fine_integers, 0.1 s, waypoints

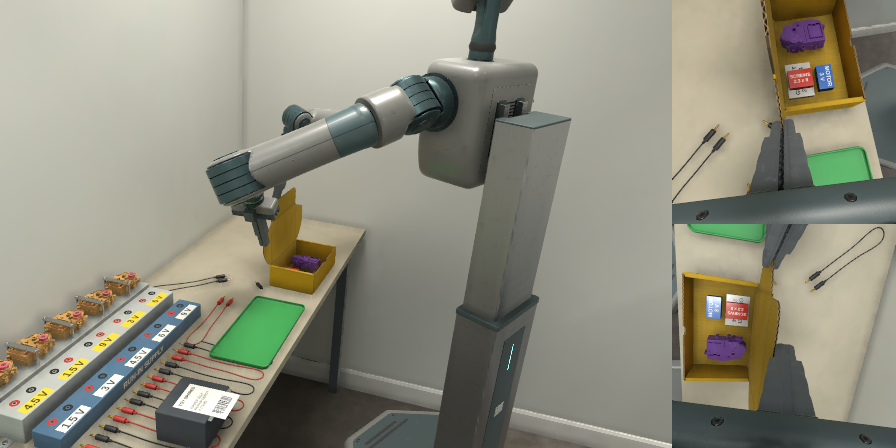R 572 205 273, 20 10 -97, 87 44 22, 0. L 508 303 171, 15 -39 -91, -89 -45 5, 2. Base. Camera -668 1283 860, 62 -69 -38, -72 -69 7
57169,20458,27301,15767,25630,2912,0,50773,30253,17148,24267,-14783,4837,183,0,0,0

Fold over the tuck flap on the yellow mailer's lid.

53670,18719,25853,15374,24978,4250,0,50788,30140,16998,24321,-14799,4815,6,11,-18,-6
